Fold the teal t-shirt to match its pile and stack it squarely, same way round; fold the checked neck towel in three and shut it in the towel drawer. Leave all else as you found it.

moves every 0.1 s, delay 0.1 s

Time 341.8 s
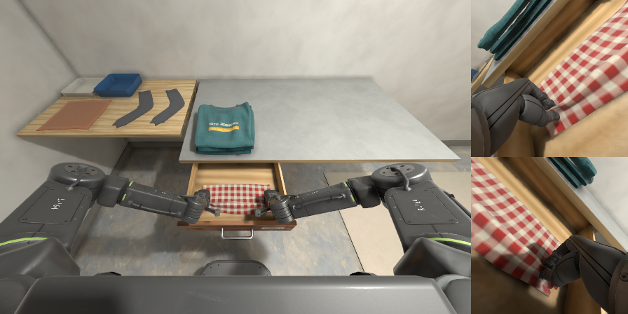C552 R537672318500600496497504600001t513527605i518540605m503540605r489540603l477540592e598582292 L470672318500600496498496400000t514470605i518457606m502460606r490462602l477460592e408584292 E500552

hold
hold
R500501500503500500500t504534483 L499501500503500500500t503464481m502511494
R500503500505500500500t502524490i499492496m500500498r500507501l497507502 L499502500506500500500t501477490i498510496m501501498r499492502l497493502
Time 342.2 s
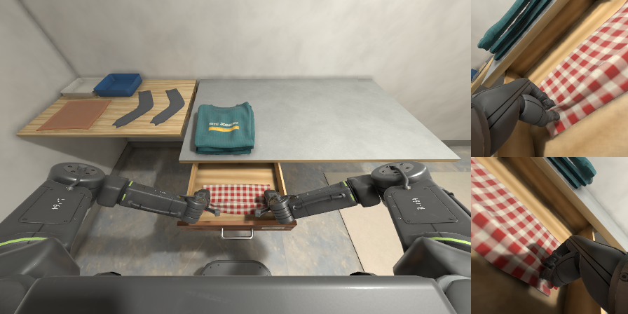C552 R537672318500600497497503600001t513527605i518540605m503540605r489540603l477540592e598582292 L470672318500600497498497400000t514470605i518457606m502460606r490462602l477460592e408584292 E500552

R500503501505500500500t500500499i500515502m500515501r498519501l496519502 L500502501t499503499i499489501m500481502r498480502l496480503
R500502501t500481500i500530501m500529500r499530500l499527501 L500501501t498521500i500475500m500471500r498467501l500470500
R500500502t499475500i499528499m501526499r500524499l502525498 L500500502t499527500i500473499m501476499r501477499
R500499502501500500500t500480500i499518498m501515499r502513498 L500500502t499521500i500482498m501489498r502490498
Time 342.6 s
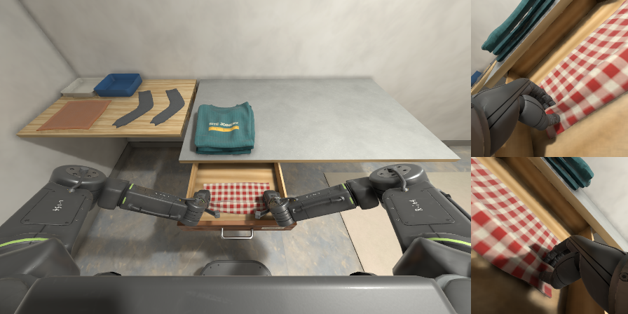C552 R537673319500600501497499600029t513519605i519561607m503561606r487563604l474563594e597583292 L470673319500600501498501400029t513480605i518440607m503438607r488436604l474436594e408585292 E500552

R500499502t500493500i499506499m500506500r502505498l502507498 L500500502t500508499m500494499r502495498l502494498
Rt500499500r501502499
R500499502 L500499502
L500499502l500499500
